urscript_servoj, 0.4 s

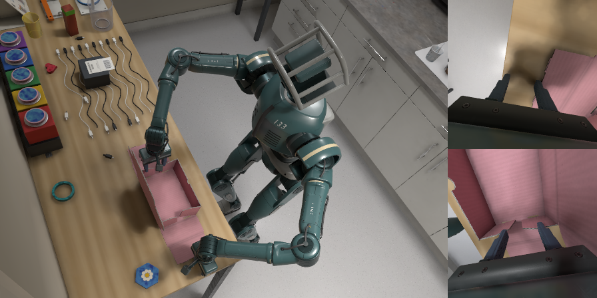R joints 98 21 -110 81 -79 74 -34, 515 -89 83, 0 0 -100, 100 2 0, 61. L joints 88 53 -108 88 -90 70 37, 494 319 12, 0 -1 -100, 3 -100 1, 51. Torso joints 417. Base. Camera 801 602 1415, -36 -42 -83, -89 43 17
servoj([1.7160, 0.3689, -1.9260, 1.4180, -1.3790, 1.2968, -0.5962]) # right
rq_move(114) # right
servoj([1.5357, 0.9302, -1.8781, 1.5354, -1.5772, 1.2281, 0.6386]) # left
rq_move(137) # left
set_torso([0.417])
set_base([0.000, 0.000, 0.0000])

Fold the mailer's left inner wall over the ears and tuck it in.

servoj([1.7010, 0.3679, -1.9350, 1.4132, -1.3807, 1.2933, -0.6026]) # right
rq_move(111) # right
servoj([1.5339, 0.9373, -1.8581, 1.5418, -1.5469, 1.2197, 0.6276]) # left
rq_move(138) # left
set_base([0.000, 0.000, -0.0001])
